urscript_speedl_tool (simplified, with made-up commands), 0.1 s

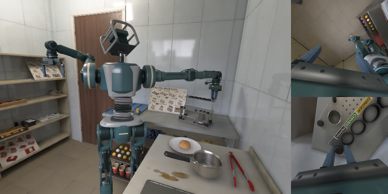R 626 268 1262, 0 100 0, -22 0 98, 30. L -662 93 1053, 0 100 0, 97 0 25, 110. Base. Camera 519, 1 22 98, 100 -3 0

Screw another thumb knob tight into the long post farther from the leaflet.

right: speedl(in_tool([0.000, 0.000, 0.000, 0.00, 0.00, 1.81]), a=5)
right: rq_move(208)
left: speedl(in_tool([0.000, 0.000, 0.000, 0.00, 0.00, 0.00]), a=5)
left: rq_move(0)
set_base([0.000, 0.000, 0.00])
